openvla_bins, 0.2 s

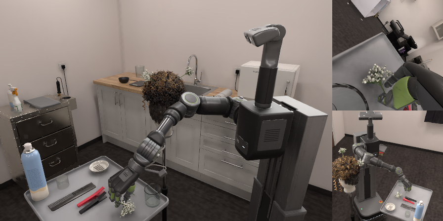R -163 327 808, -19 87 45, -71 20 -67, 10, tips 17 32 114, 19 66 113, 6 50 70, -12 46 64, -26 44 58. Camera 1601, 0 -93 -37

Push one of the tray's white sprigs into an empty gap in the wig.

129 135 129 128 128 128 25 128 128 128 128 128 128 128 128 128 128 128 128 128 128 128
